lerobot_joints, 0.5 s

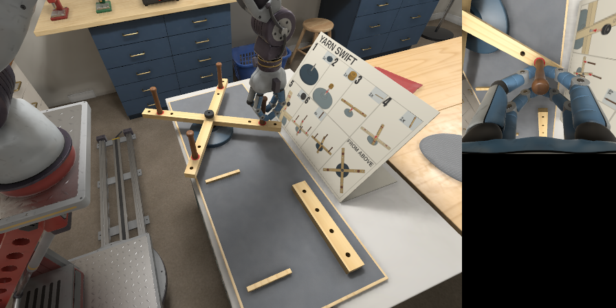R joints -4 45 100 0 35 3, 725 38 128, 0 0 -100, 100 1 0, 9, tips 19 -11 146, 18 14 146, -18 7 144, -18 -4 143. Torso joints 591. Base. Camera 448 -479 608, 20 63 -75, 94 -35 -4
{"j1.pos": -3.7, "j2.pos": 44.8, "j3.pos": 100.4, "j4.pos": 0.3, "j5.pos": 35.0, "j6.pos": 3.0, "grip.pos": 7, "thumb_x.pos": 18.9, "thumb_y.pos": -10.6, "thumb_z.pos": 146.4, "index_x.pos": 18.4, "index_y.pos": 14.3, "index_z.pos": 146.3, "middle_x.pos": -18.4, "middle_y.pos": 6.6, "middle_z.pos": 143.8, "ring_x.pos": -18.4, "ring_y.pos": -4.2, "ring_z.pos": 143.5, "t1.pos": 590.6, "forward.pos": 0.0, "left.pos": 0.0, "turn_left.pos": 0.0}

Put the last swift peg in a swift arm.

{"j1.pos": -3.7, "j2.pos": 44.6, "j3.pos": 100.4, "j4.pos": 0.3, "j5.pos": 35.0, "j6.pos": 2.9, "grip.pos": 9, "thumb_x.pos": 18.9, "thumb_y.pos": -11.7, "thumb_z.pos": 146.4, "index_x.pos": 18.4, "index_y.pos": 15.4, "index_z.pos": 146.3, "middle_x.pos": -18.4, "middle_y.pos": 7.6, "middle_z.pos": 143.8, "ring_x.pos": -18.4, "ring_y.pos": -5.2, "ring_z.pos": 143.5, "t1.pos": 590.6, "forward.pos": 0.0, "left.pos": 0.1, "turn_left.pos": 0.0}
